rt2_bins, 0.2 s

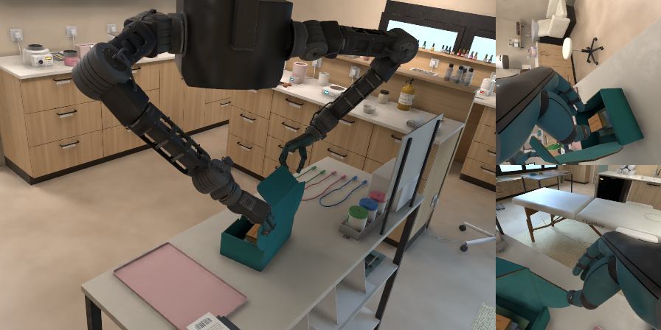R 390 10 1096, -35 35 -87, 68 73 2, 26, tips 15 27 124, 21 68 126, 4 68 125, -12 68 122. L 64 250 1081, 62 -24 -75, 44 89 8, 25, tips 15 -27 124, 21 -67 125, 4 -67 125, -13 -68 122. Base. Camera 1311 -389 1770, -84 31 -45, 30 95 11

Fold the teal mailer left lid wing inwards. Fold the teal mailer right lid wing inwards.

0 127 125 128 126 130 114 185 128 128 128 128 128 128 128 128 128 128 128 128 141 140 131 128 128 114 188 128 128 128 128 128 128 128 128 128 128 128 128 128 128 128
